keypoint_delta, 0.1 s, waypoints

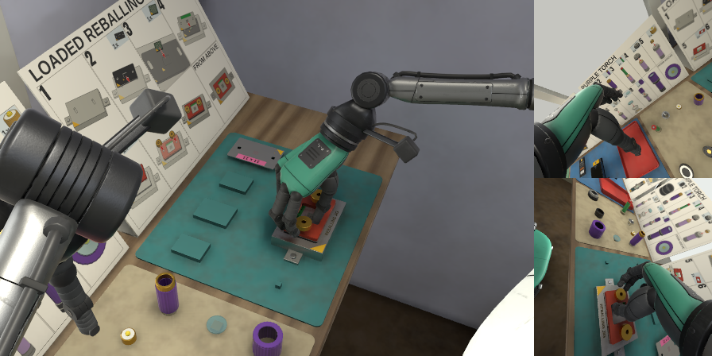R 78 637 592, 0 100 1, -85 1 -53, 32, tips 15 23 124, 24 71 125, 6 70 125, -10 40 66, -22 39 60. L -186 406 287, 0 100 0, 88 0 -48, 96, tips 15 12 123, 21 -106 124, 4 -106 125, -13 -107 122, -28 -104 102. Base. Camera 1508, 2 68 73, 100 -3 0

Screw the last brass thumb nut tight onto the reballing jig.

R499499501483501519514500476t499500500i500501500m500501500r500500500l500500500 L500500500 B500500500
